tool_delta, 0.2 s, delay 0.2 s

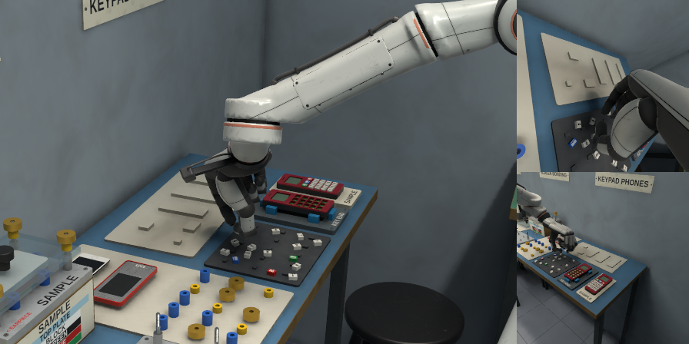R -5 669 1350, 21 97 12, -39 -3 92, 6, tips 24 47 154, 25 86 156, 8 62 106, -14 57 94, -30 55 84. Base. Camera 705, 2 38 92, 100 -5 0

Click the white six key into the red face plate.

R516493514500500501500t500501500i500501500m500500500r500500500l500500500 B500500500
